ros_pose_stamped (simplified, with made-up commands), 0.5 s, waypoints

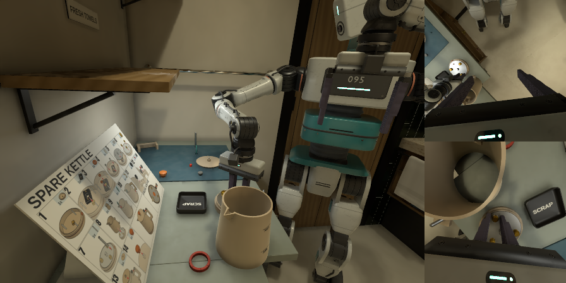R 503 -293 843, 0 0 -100, -17 -99 0, 27. L 439 -37 1137, 0 0 -100, 0 100 0, 128. Base. Camera 1043 -163 1261, -86 -36 -35, -40 91 5
right_pose: {position: {x: 0.5033, y: -0.2927, z: 0.8430}, orientation: {x: 0.996, y: -0.085, z: 0.002, w: 0.001}}
right_gripper: {position: 0.0271}
left_pose: {position: {x: 0.4389, y: -0.0372, z: 1.1374}, orientation: {x: 0.000, y: 1.000, z: 0.000, w: 0.000}}
left_gripper: {position: 0.1280}
base: {forward: 0.0000, left: 0.0000, turn_left: 0.000}

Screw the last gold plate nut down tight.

right_pose: {position: {x: 0.5034, y: -0.2930, z: 0.8434}, orientation: {x: 0.998, y: -0.056, z: 0.001, w: 0.001}}
right_gripper: {position: 0.0111}
left_pose: {position: {x: 0.4381, y: -0.0382, z: 1.1380}, orientation: {x: 0.000, y: 1.000, z: 0.000, w: 0.000}}
